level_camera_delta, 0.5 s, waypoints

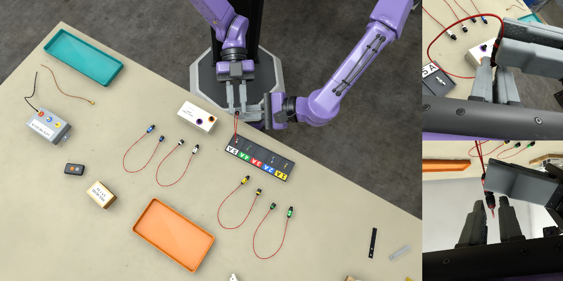R 23 798 385, 4 38 -92, 100 2 6, 21. L 33 840 394, -92 37 13, -4 -42 91, 9. Camera 955, -5 93 35, 100 6 0

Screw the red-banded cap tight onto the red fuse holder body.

R499502500531502501500 L501500493471500499491
